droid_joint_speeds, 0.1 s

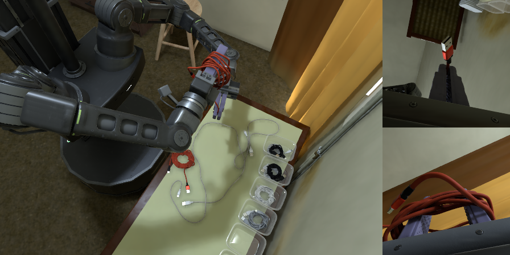R joints 8 37 22 97 75 69 -28, 517 120 508, -7 99 14, 18 -12 98, 48. L joints 80 97 80 103 -28 47 -85, 544 98 260, 30 -95 0, 95 30 -7, 3. Torso joints 371. Camera 719 -361 1045, -25 41 -87, 86 52 0

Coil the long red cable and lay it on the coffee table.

[0.00, 0.00, 0.00, 0.00, 0.00, 0.00, 0.00, 0.56, 0.45, -0.44, -0.07, 0.83, 0.31, -0.34, 1.19, 1.00, 0.000]
